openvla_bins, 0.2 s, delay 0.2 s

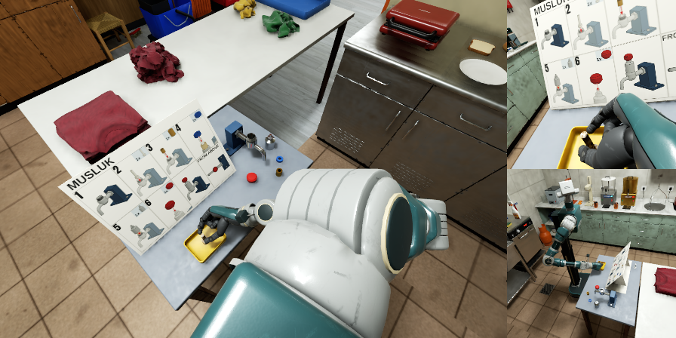R -148 198 673, -61 77 20, -66 -63 41, 10, tips 16 29 124, 15 63 125, 7 44 65, -10 42 57, -22 41 52. Base. Head -57 57. Camera 729, 0 -54 -84

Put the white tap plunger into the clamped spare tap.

133 120 125 128 128 128 37 128 128 128 128 128 128 128 128 128 128 128 129 128 128 129 128 128 128 128 128
